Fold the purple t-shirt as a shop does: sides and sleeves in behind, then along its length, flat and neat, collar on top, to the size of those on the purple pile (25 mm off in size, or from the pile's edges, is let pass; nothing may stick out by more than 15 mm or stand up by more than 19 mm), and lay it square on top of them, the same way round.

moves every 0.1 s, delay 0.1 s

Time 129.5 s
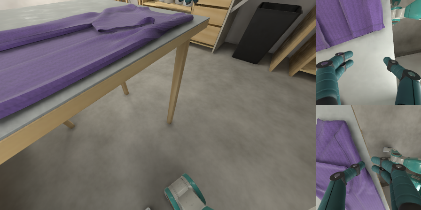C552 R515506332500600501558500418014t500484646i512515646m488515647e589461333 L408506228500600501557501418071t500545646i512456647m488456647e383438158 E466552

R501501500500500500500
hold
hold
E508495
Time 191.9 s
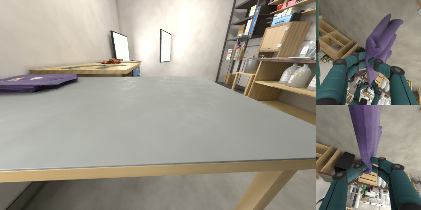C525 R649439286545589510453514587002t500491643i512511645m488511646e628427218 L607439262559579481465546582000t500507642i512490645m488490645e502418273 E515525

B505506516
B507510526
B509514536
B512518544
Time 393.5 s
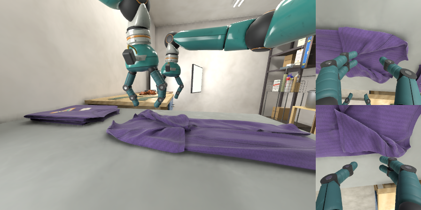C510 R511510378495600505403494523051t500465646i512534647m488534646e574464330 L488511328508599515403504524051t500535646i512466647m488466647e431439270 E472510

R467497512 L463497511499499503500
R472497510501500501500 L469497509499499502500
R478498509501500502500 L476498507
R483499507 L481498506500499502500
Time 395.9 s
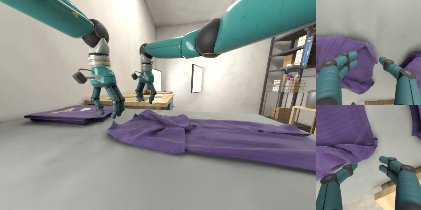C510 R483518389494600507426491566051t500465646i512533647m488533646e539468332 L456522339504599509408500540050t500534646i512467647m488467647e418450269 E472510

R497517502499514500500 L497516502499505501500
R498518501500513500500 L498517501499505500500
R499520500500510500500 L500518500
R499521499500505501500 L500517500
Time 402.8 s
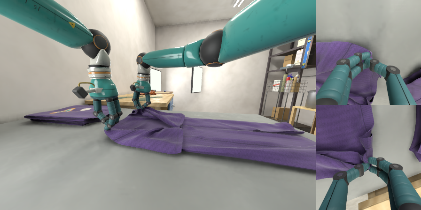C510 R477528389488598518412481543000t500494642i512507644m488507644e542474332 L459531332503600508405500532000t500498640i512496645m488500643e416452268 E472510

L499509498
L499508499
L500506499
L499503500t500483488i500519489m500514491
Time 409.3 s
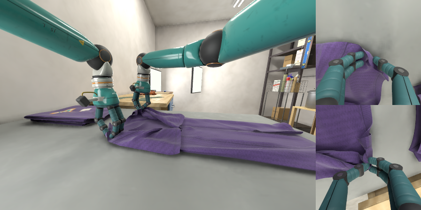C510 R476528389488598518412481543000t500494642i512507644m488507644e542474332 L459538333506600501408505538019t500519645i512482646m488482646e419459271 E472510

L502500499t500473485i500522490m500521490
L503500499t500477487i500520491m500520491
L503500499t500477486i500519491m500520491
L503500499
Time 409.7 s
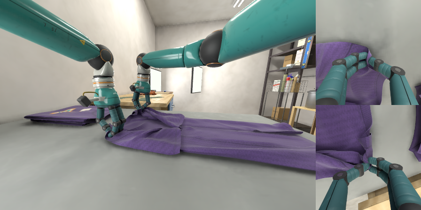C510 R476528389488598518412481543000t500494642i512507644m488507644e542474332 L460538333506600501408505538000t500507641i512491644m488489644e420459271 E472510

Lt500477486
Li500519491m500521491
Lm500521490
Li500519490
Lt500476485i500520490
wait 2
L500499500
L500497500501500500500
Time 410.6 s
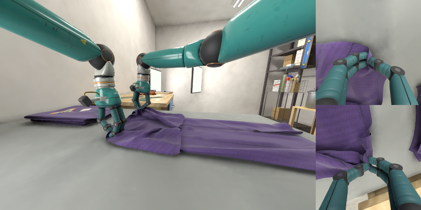C510 R476528389488598518412481543000t500494642i512507644m488507644e542474332 L461537333506600501408505538000t500508642i512492644m488490644e420459271 E472510

R501499500 L501494499502499501500
R501498500500499501500 L501491498502498502500
R502497499 L502487498502498503500
R502496499500498501500 L504485498502498503500t500478486
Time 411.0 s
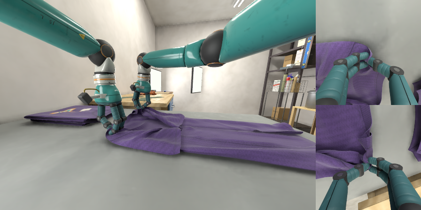C510 R477527389487598518412481543000t500494642i512507644m488507644e543474332 L461534332503600504407502537000t500505641i512493644m488493643e419455270 E472510

R503493499500497501500 L506483497503497504500
R505491499499496501500 L507481496504496505500
R509489497499496502500 L510480495504496505500m500519491
R512488496499497502500 L514481494504496505500
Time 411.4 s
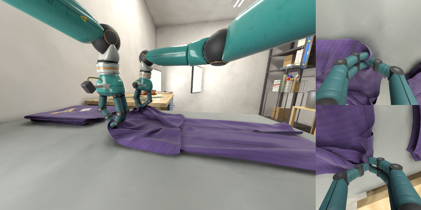C510 R478524389485597516410479539000t500494642i512507644m488507644e545473333 L464527331497600508406495532000t500505641i512493644m488493643e421449270 E472510

R518488495498497501500 L518482493504497506500
R521487493498496501500 L520483492504497506500i500519490
R523489493499496502500 L522486492503497505500
R524492493499496502500 L524490492502498504500t500477486
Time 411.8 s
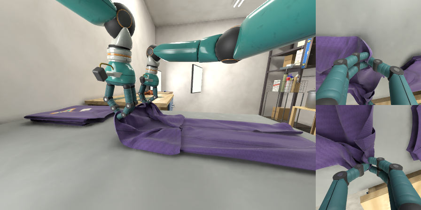C510 R486519386482597514409478534000t500494642i512507644m488507644e554472333 L471519328488598514405485527000t500505641i512493644m488493644e427441269 E472510

R525494493498497501500 L525493493502499503500
R527495492499497500500e529493496 L526494493502499503500
R528494492499498501500 L528494492502499503500i500520490e525491500
R529495492499498501500 L529495491502500502500t500477485m500520490
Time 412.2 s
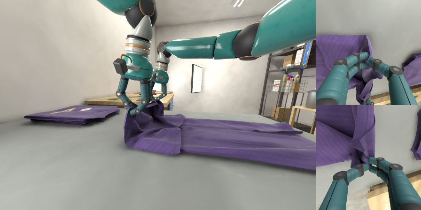C510 R499515382479597512408477530000t500494642i512507644m488507644e570469331 L483515324483597517405479524000t500505641i512492644m488493644e438436270 E472510

R529497492499498501500 L529496492502500502500
R528499492499498501500 L529498492502499502500
R528499493499498500500 L529499492
R529499493498499499500 L528500492501500499500
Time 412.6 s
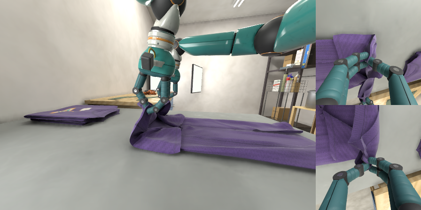C510 R511514379478597510407476528000t500494642i512507644m488507644e582467327 L496514321480596519406476523000t500505642i512493644m488493644e449434270 E472510

R529500492498499499500 L527500492501501498500
R528500492 L527500493501500498500
R527500493498499499500 L527500493501500498500
R526500494 L525500493
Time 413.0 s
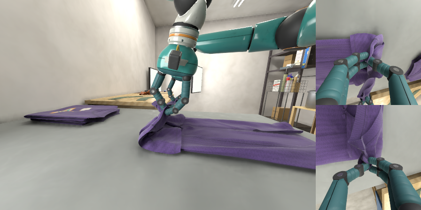C510 R523514376479597508406478527000t500494642i512507644m488507644e592465323 L507514318482596521405478523000t500505642i512493644m488493644e456435270 E472510

R522500494 L522500494
R519500495499500499500 L518500495500500499500
R515500496 L514500496
R512500497 L511500497501500499500
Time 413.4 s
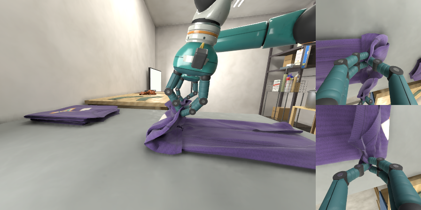C510 R531514374480598507406479527000t500494642i512507644m488507644e597463320 L515514316484596521405479523000t500505642i512493644m488493644e461436270 E472510

R508500498499500500500 L508500498
R504500499 L505500498
R502500500
hold
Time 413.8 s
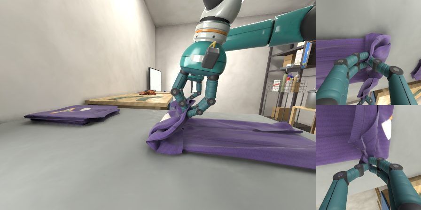C510 R534514373480598506406479527000t500494642i512507644m488507644e599462318 L518514315484596522405479523000t500505642i512493644m488493644e464436270 E472510

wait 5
B497497500
B492491500
B486483501
B481477501
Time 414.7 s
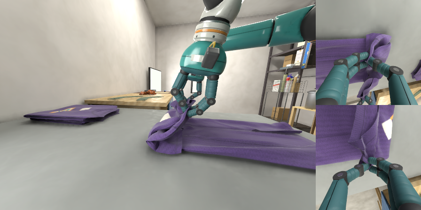C510 R534514373480598506406479527000t500494642i512507644m488507644e601462318 L518514315484596522405479523000t500505642i512493644m488493644e466436269 E472510

L503500500 B476472501
R501500500 B473468501
B472466501
B472466501
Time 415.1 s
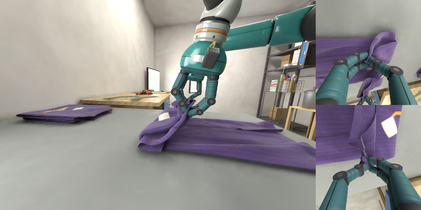C510 R534514373480598506406479527000t500494642i512507644m488507644e602462318 L518514315484596522405479523000t500505642i512493644m488493644e467436269 E472510

B473469501
B476473500
B481478500
B487484500
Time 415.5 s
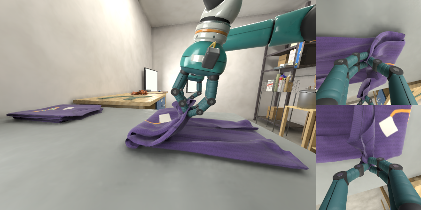C510 R534514373480598506406479527000t500494642i512507644m488507644e599462318 L518514315484596522405479523000t500505642i512493644m488493644e464436270 E472510

B493491501
hold
hold
hold
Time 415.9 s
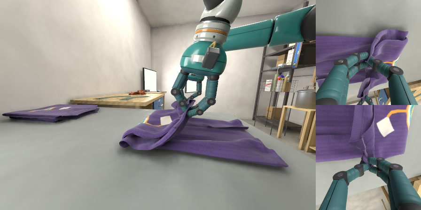C510 R534514373480598506406479527000t500494642i512507644m488507644e599462318 L518514315484596522405479523000t500505642i512493644m488493644e464436270 E472510

hold
hold
hold
hold
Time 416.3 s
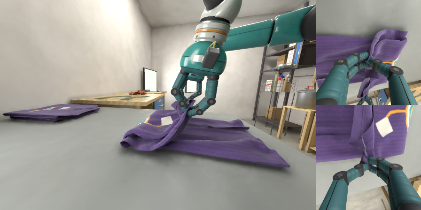C510 R534514373480598506406479527000t500494642i512507644m488507644e599462318 L518514315484596522405479523000t500505642i512493644m488493644e464436270 E472510

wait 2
B500501500
B503504500
B508510500
B514517499
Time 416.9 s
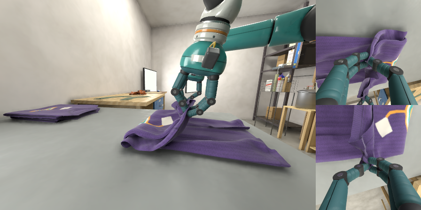C510 R534514373480598506406479527000t500494642i512507644m488507644e599462318 L518514315484596522405479523000t500505642i512493644m488493644e464436270 E472510

B520524499
B524529499
B526532499
B527533498
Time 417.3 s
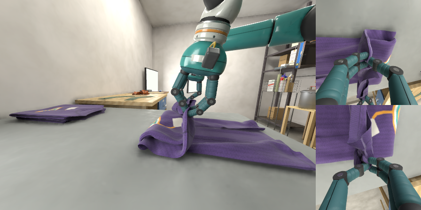C510 R534514373480598506406479527000t500494642i512507644m488507644e601462318 L518514315484596522405479523000t500505642i512493644m488493644e466436269 E472510

B526533498
B525531499
B522528499
B518523499
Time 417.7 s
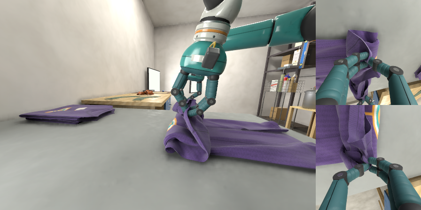C510 R534514373480598506406479527000t500494642i512507644m488507644e599462318 L518514315484596522405479523000t500505642i512493644m488493644e465436270 E472510

B513516499
B507509500
hold
hold
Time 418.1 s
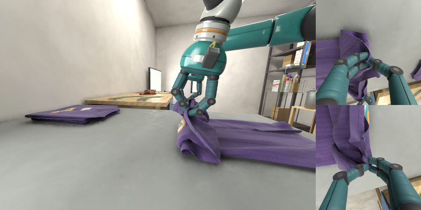C510 R534514373480598506406479527000t500494642i512507644m488507644e600462318 L518514315484596522405479523000t500505642i512493644m488493644e465436270 E472510

hold
hold
hold
hold
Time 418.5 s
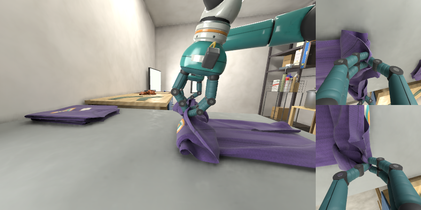C510 R534514373480598506406479527000t500494642i512507644m488507644e599462318 L518514315484596522405479523000t500505642i512493644m488493644e464436270 E472510

hold
R498500501 L498500501
R495500502 L495500502
R491500503 L491500503499500499500
R487500504500500499500 L487500504
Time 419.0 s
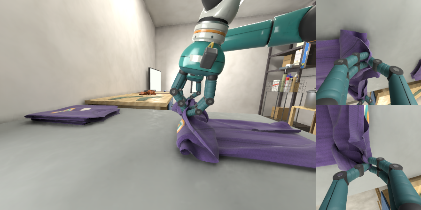C510 R533514373480598506406479527000t500494642i512507644m488507644e598463319 L517514316484596522405479523000t500505642i512493644m488493644e463436270 E472510

R481500505501500499500 L481501505499500499500
R477500506501501499500 L477500507499500498500
R473500508501501499500 L473500508499500498500
R470500509501500498500 L470501509498500498500
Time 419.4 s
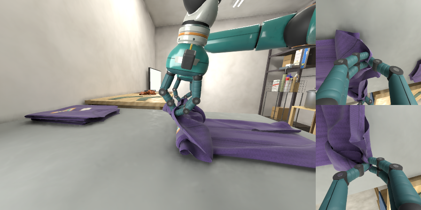C510 R524514376481598507406480528000t500494642i512507644m488507644e589466324 L508514318487597520404482523000t500505642i512493644m488493644e453436271 E472510

R469501509501500498500 L469501508498501498500
R469501508501501499500 L469501508498500498500
R469501508501501499500 L470501508498500498500
R469502508501501498500 L469502509498500497500
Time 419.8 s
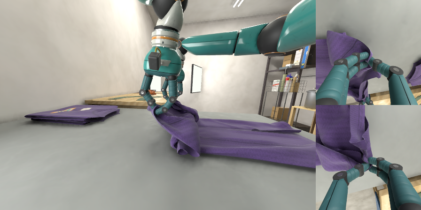C510 R511515380483598508406482528000t500494642i512507644m488507644e576469330 L495515322490598518404485524000t500505642i512493644m488493644e441436271 E472510

R468504507501501498500 L469504508498500497500
R467505507 L468506508497500497500
R469507507501501499500 L469507507497500497500
R470510507501501498500 L469509507498500496500
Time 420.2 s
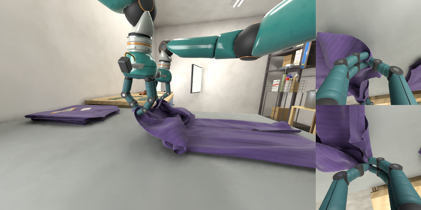C510 R499516382486599508406484529000t500494642i512507644m488507644e566470332 L484516325494599515404490525000t500505642i512493644m488493644e432439270 E472510

R471511507 L471511506498501496500
R472512506501501498500 L473513506497501496500
R475515506 L476515506497500496500
R477518506501501498500 L478518505497500497500
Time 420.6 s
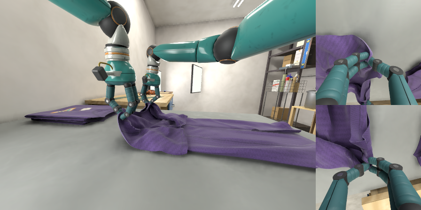C510 R487521385489599509406486530000t500494642i512507644m488507644e551472333 L471521327500599511403497526000t500505642i512493644m488493644e422444269 E472510

R480520505e472504498 L481520505498500497500
R483520504501501498500 L485520504498500497500
R488518503 L488518503498500498500
R491515502 L491514502499500498500
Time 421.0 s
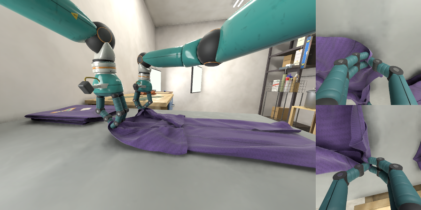C510 R477530388492599510406489532000t500494642i512507644m488507644e537475332 L463530329505600507403503526000t500505642i512493644m488493644e416452269 E472510

R495510502 L494510502
R497506501 L496506501499500499500
R498503500
L500501500500500500500
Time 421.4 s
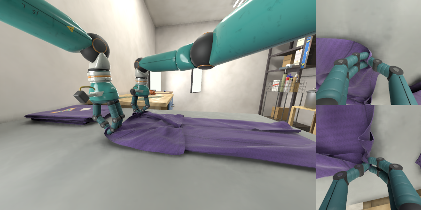C510 R475533388492599510406489532000t500494642i512507644m488507644e534476331 L460533330507600506404505526000t500505642i512493644m488493644e415454269 E472510

hold
hold
hold
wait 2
R498501501500500499500t500523486i500481490
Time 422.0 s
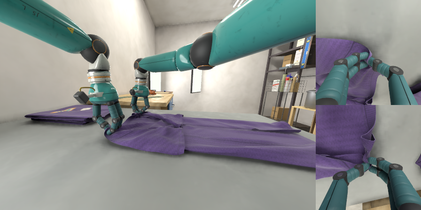C510 R475534388492599510406489532000t500494642i512507644m488507644e534477331 L460534330507600506404505526000t500505642i512493644m488493644e415454269 E472510

R497501501t500515492i500488494m500487494
R496501501t500499500i500502500m500501500
R497500501t500489503i500509502m500508502
R497499501t500484504i500514502m500513502
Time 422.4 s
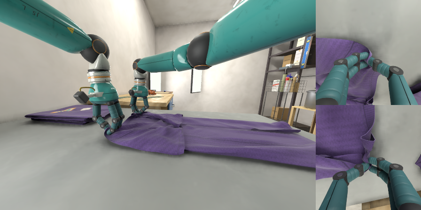C510 R474534389493599510406490532001t500492642i512509645m488510645e531477330 L460534330507600506404505526000t500505642i512493644m488493644e415454269 E472510

R497499501t500486504i500511503m500510502
R497500501t500490502i500510501m500510501
R497500501t500496500i500504500m500504500
R497499501t500495500i500505500m500506500
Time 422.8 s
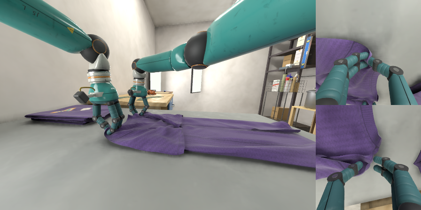C510 R473534389493599510406490532026t500477646i512521647m488521647e529476330 L460534330507600506404505526000t500505642i512493644m488493644e415454269 E472510

R497499501t500498500i500503500m500503500
R497500501t500495500i500505500m500505500
R497500501t500497500
R497500501t500495500i500505500m500505500
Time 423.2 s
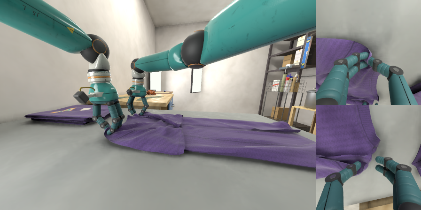C510 R471534390493599510406490532035t500473646i512525647m488525647e527476329 L460534330507600506404505526000t500505642i512493644m488493644e415454269 E472510

R498499501i500503500m500503500
R499497501t500496500i500504500m500504500
R499494501
R500490500
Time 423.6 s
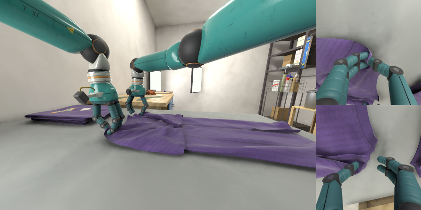C510 R470533390493599510406490532044t500469646i512530647m488530647e525476328 L460534330507600506404505526000t500505642i512493644m488493644e415454269 E472510

R500486500
R500483500
R501481499499501500500
R504482496499506500500
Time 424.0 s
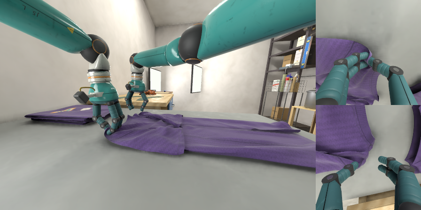C510 R471526390493599510406490532046t500468646i512531647m488531647e525472328 L460534330507600506404505526000t500505642i512493644m488493644e415454269 E472510

R508483492499511500500
R513486486498513500500
R518488481497514500500
R520491478497515500500e537497507
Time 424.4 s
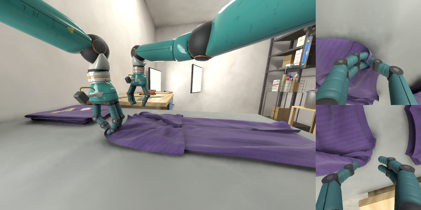C510 R476519384494599509413490549046t500468646i512531647m488531647e536470332 L460534330507600506404505526000t500505642i512493644m488493644e415454269 E472510

R519494478498515500500e534497505
R518496479498515500500e530498503
R517498480497514500500
R517498480497514500500
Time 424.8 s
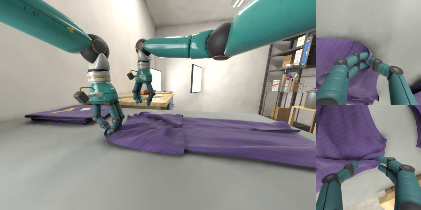C510 R484517375496600508426492567046t500468646i512531647m488531647e550469333 L460534330507600506404505526000t500505642i512493644m488493644e415454269 E472510

R516498480498515500500
R516498480498515500500
R517498480498514500500
R517498479498514500500
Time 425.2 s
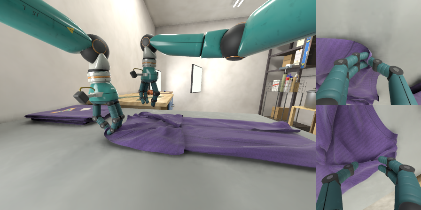C510 R490516368497600506440493580046t500468646i512531647m488531647e558469333 L460534330507600506404505526000t500505642i512493644m488493644e415454269 E472510

R517498479498515499500
R517498479498515499500
R517499478497514500500
R517499477498514500500e522495495
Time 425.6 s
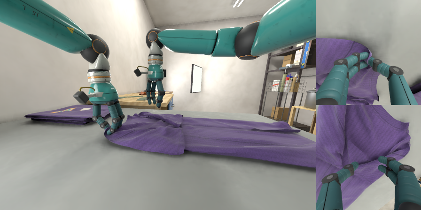C510 R497516358499600504459495591046t500468646i512531647m488531647e567469332 L460534330507600506404505526000t500505642i512493644m488493644e415454269 E472510

R517499478498514500500
R516499479498514500500
R515500479498513499500
R513500482498511499500
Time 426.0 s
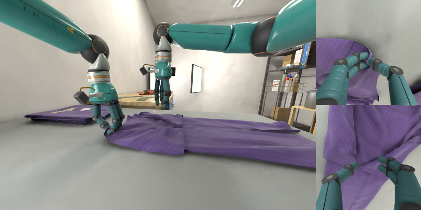C510 R504515349499600502479497598046t500468646i512531647m488531647e576468330 L460534330507600506404505526000t500505642i512493644m488493644e415454269 E472510

R511500484498509500500
R509499487499508500500
R507500490499506500500
R505500494499504500500
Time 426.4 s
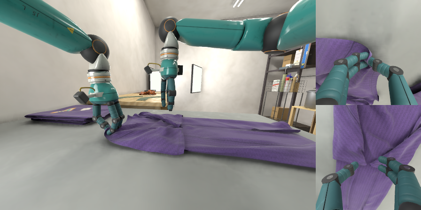C510 R509515342500600501493499600046t500468646i512531647m488531647e582466327 L460534330507600506404505526000t500505642i512493644m488493644e415454269 E472510

R503500496499502500500
hold
hold
hold
R498502499t500503499i500498499m500497499
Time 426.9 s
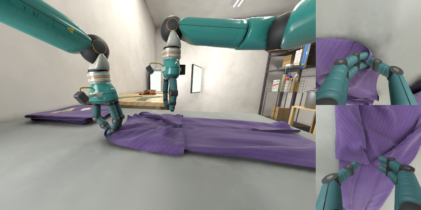C510 R510515341500600500494500600046t500468646i512531647m488531647e583466327 L460534330507600506404505526000t500505642i512493644m488493644e415454269 E472510

R496503498t500510498i500493499m500493499
R493506496t500504499i500497499m500497499
R490508495t500510498i500492499m500492499
R488511494t500497501i500501501m500501501
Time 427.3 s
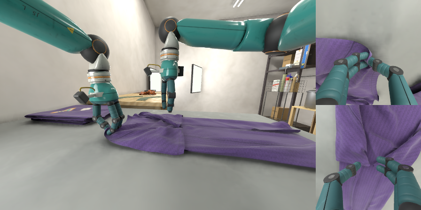C510 R507518340500600500494500600034t500475644i512526646m488526646e581468328 L460534330507600506404505526000t500505642i512493644m488493644e415454269 E472510

R488513493m500502501
R489514494
R490515495
R493516496
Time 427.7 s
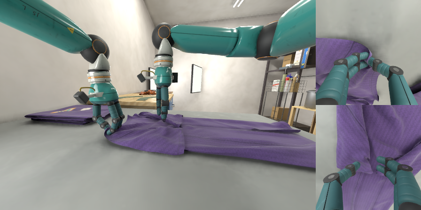C510 R503523337500600500494500600039t500472645i512527647m488527647e578470329 L460534330507600506404505526000t500505642i512493644m488493644e415454269 E472510

R495516497
R497516498
R499516499e499504500
R500515500
